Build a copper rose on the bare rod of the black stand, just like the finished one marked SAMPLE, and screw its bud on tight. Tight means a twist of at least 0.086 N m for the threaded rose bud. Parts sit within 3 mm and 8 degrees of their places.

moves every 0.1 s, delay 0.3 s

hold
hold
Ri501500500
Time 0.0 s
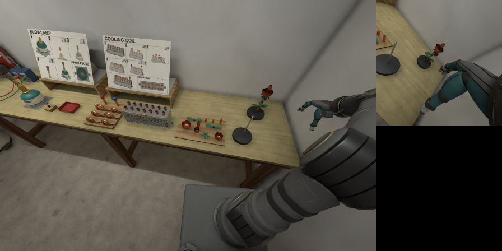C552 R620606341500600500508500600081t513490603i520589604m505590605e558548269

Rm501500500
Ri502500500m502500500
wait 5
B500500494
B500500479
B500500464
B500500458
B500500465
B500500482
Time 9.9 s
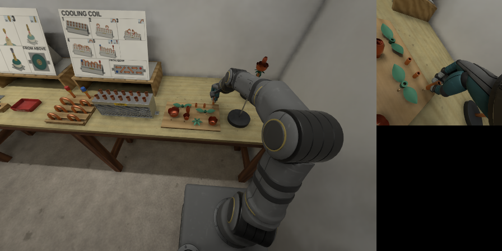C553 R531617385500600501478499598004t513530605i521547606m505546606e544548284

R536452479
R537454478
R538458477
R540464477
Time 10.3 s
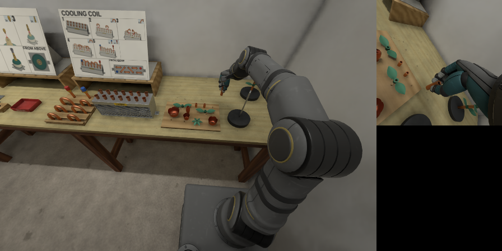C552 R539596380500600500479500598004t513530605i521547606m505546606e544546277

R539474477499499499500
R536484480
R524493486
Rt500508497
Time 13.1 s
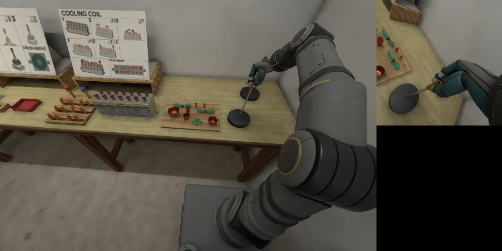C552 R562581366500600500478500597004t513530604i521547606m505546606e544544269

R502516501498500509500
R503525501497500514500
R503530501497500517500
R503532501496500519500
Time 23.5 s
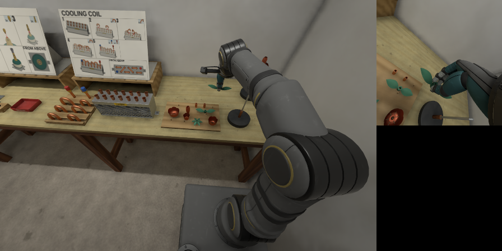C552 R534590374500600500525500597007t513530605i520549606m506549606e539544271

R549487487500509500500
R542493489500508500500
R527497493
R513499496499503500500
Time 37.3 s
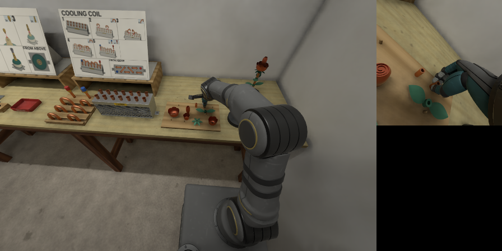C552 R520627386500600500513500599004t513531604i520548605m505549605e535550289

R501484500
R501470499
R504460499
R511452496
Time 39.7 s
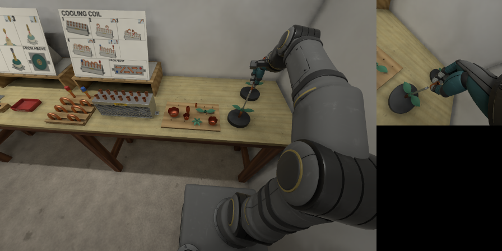C552 R562581366499600501513499599004t513531604i520547606m506548605e541544265

R501504501
R500503500
R500504500
hold
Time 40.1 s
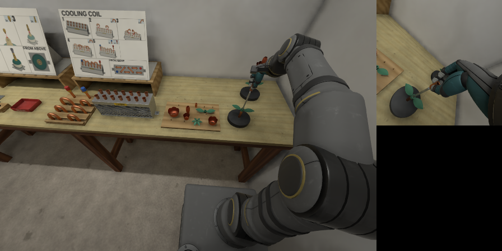C552 R562583366495600505513496599004t513531604i520547606m506548605e541544263

hold
R501500501
hold
hold
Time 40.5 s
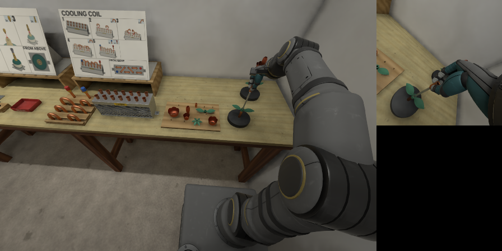C552 R562584366495600505513496599004t513531604i520547606m506548605e541544263

R501508500500500505500
R502516500500500510500
R503525500500500515500
R503530501500499518500t499506498m499497499
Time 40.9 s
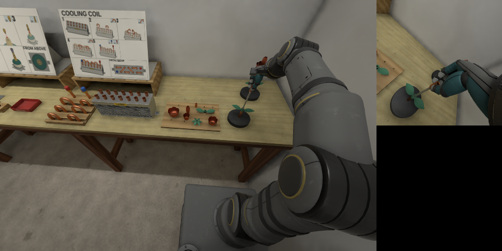C552 R562584366495600505513496599004t513531604i520547606m506548605e541544263

R504532500500499519500
R504533500500499518500
R503534501501500513500
R502535501
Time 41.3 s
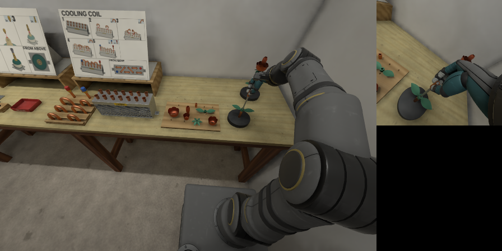C552 R562592366480598505513498599004t513531604i520547606m505549605e542544265

R502530500t500505499i500497499
R501522500t500504499i500498499m501498500
R501512500
Rt500505499
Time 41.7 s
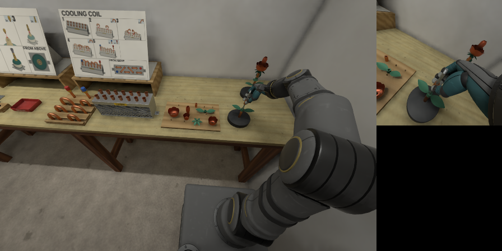C552 R562604366463593505513500599004t512531604i520547605m505548605e544544269

hold
hold
Rt500502499i499499499m500499499
Rt500500499i500499500m500499500
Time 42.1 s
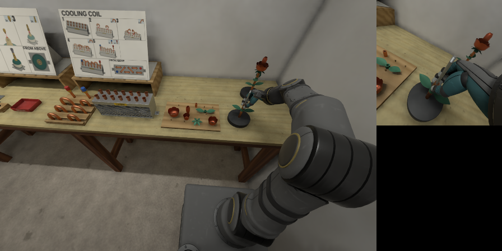C552 R562609366463593505513499599005t512530604i521547605m505549606e544545271

Rt500499500i500501500m500501500
Rt500498500i500501500m500502500
Rt500498500i500502500m500503500
Rt500497500i500503500m500503500
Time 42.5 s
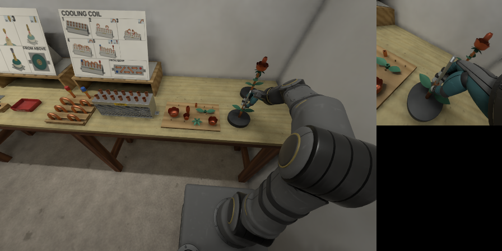C552 R562609366463593505513499599006t512530604i520548605m506549606e544545271

Rt500494500i500508500m500506500
hold
hold
hold
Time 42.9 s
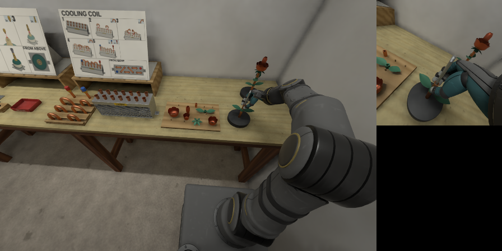C552 R562609366463593505513500599011t512527604i521550605m506552606e544545271

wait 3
Ri499500500
hold
hold
R500486501
R500470501
R501453501
R500445500
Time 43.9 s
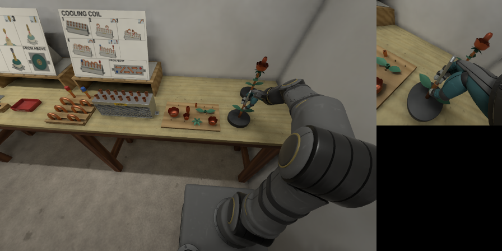C552 R562609366463593505513499599022t512522604i520557605m506557606e544545271

R497441501499500499500
R489445503499500497500t500501500m500499500
R472466508499499493500t501505499i500497499m500497499
R455493512498499489500t500501500i500498500m500499500
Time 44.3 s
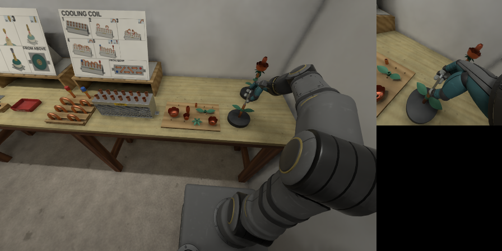C552 R562596366463593505513499599022t512522604i520557605m506557606e544544268

R447519514498499487500
R448536514498499487500
R452545512499499488500t500499500
R455549511499498488500
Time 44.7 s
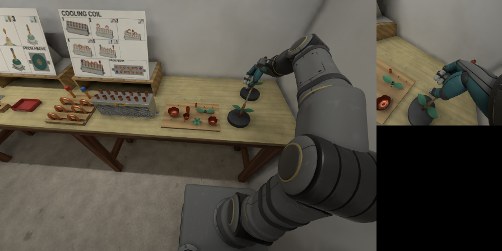C552 R554583368470595503512500599018t513525604i520555605m506555605e542544267

R456551511499499488500
R458551511499499489500
R462546510499499491500
R469537508500499492500
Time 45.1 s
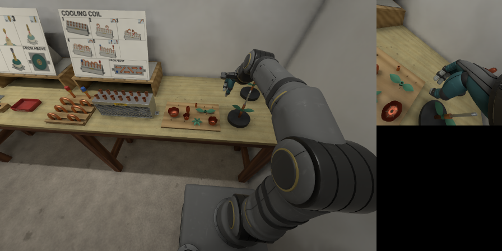C552 R539595372484599501512501599019t512524604i520555605m506555606e540544268

R480523505
hold
hold
R501500500
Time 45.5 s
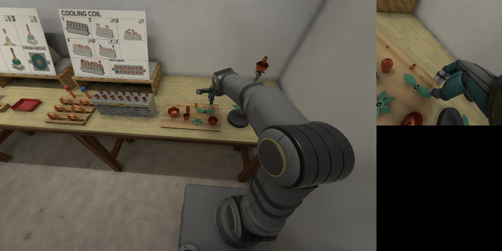C552 R525612376496600499510501599019t512523604i520555605m506555606e538545275

hold
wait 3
R502499500
hold
hold
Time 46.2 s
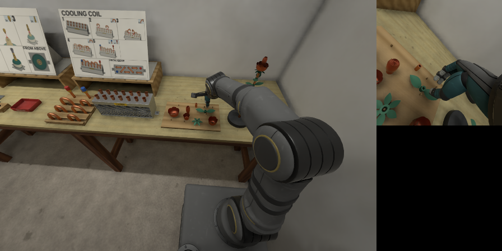C552 R521616376500600500510500600019t512523604i520555605m506555606e537546277

hold
R499509500
R498518500
R497525500
R497526501
